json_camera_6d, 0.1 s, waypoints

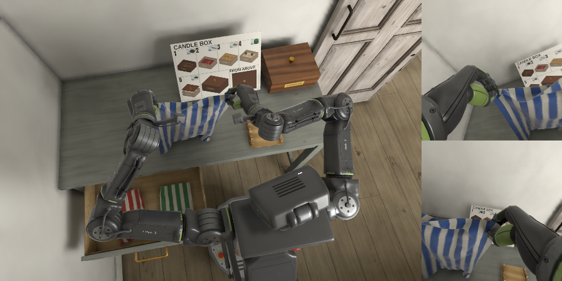R 62 -142 937, -52 1 85, 2 -100 3, 0, tips 18 45 122, 24 56 125, 6 50 123, -10 43 56, -22 42 51. L -188 -117 880, 3 -5 100, 36 93 4, 0, tips 17 -43 122, 23 -57 125, 6 -54 124, -10 -43 56, -22 -41 51. Base. Camera 2052, -2 -36 -93
{"right": {"position": [0.062, -0.142, 0.937], "rotation": [-0.854, -0.034, -0.519, 0.023, -0.999, 0.028], "gripper": 0.000, "thumb": [0.018, 0.045, 0.122], "index": [0.024, 0.056, 0.125], "middle": [0.006, 0.050, 0.123], "ring": [-0.010, 0.043, 0.056], "little": [-0.022, 0.042, 0.051]}, "left": {"position": [-0.188, -0.117, 0.880], "rotation": [0.934, -0.355, -0.043, 0.357, 0.933, 0.037], "gripper": 0.000, "thumb": [0.017, -0.043, 0.122], "index": [0.023, -0.057, 0.125], "middle": [0.006, -0.054, 0.124], "ring": [-0.010, -0.043, 0.056], "little": [-0.022, -0.041, 0.051]}, "base": [0.000, 0.000, 0.000]}

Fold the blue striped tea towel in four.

{"right": {"position": [0.063, -0.142, 0.907], "rotation": [-0.856, -0.030, -0.516, 0.020, -0.999, 0.026], "gripper": 0.000, "thumb": [0.018, 0.062, 0.114], "index": [0.021, 0.043, 0.120], "middle": [0.005, 0.045, 0.119], "ring": [-0.010, 0.043, 0.056], "little": [-0.021, 0.041, 0.052]}, "left": {"position": [-0.193, -0.109, 0.868], "rotation": [0.943, -0.323, -0.080, 0.327, 0.945, 0.033], "gripper": 0.000, "thumb": [0.017, -0.060, 0.115], "index": [0.021, -0.046, 0.120], "middle": [0.005, -0.047, 0.120], "ring": [-0.010, -0.043, 0.056], "little": [-0.022, -0.041, 0.051]}, "base": [0.000, 0.000, 0.000]}
